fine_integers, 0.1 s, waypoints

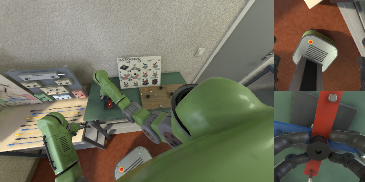R 587 -104 78, 0 0 -100, 18 98 0, 26, tips 18 -21 130, 18 21 130, -18 21 130, -18 -21 130. L 435 191 70, 0 0 -100, 48 -88 0, 126, tips 18 74 147, 18 -74 147, -18 -74 147, -18 74 147. Base. Head -35 52. Camera 96 -43 736, 51 -36 -79, -57 -82 0
58733,-10380,7847,-2863,-31271,13,2587,1801,-2089,13022,1842,2098,13030,-1842,2094,13043,-1842,-2090,13045,43529,19062,6967,-30436,-7775,26,12610,1842,7400,14657,1842,-7407,14654,-1842,-7407,14654,-1842,7407,14654,0,0,0,-6097,9012

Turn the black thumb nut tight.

58776,-10352,7828,4515,-31067,20,2586,1801,-2093,13021,1842,2087,13038,-1842,2044,13021,-1842,-2076,13052,43484,19022,7035,-30402,-7765,21,12610,1842,7400,14657,1842,-7409,14653,-1842,-7409,14653,-1842,7408,14653,-10,-11,1,-6019,9024
